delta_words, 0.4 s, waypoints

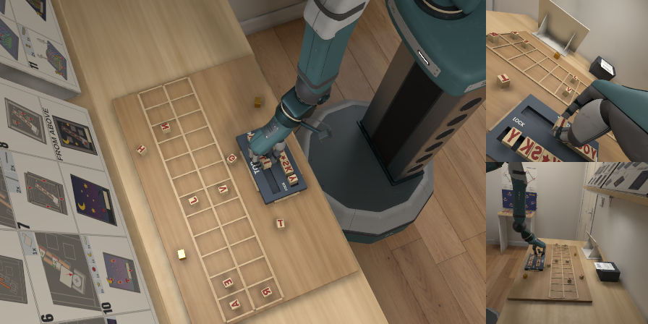R 81 1135 483, 6 99 -14, -92 0 -38, 7, tips 15 30 125, 15 62 126, 6 43 72. Base. Camera 1206, 2 92 39, 100 -2 0

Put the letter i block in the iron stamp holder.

R right 1 down 11 near 1 tipleft 1 close 7t500503500i500498500m500500500 B500500500
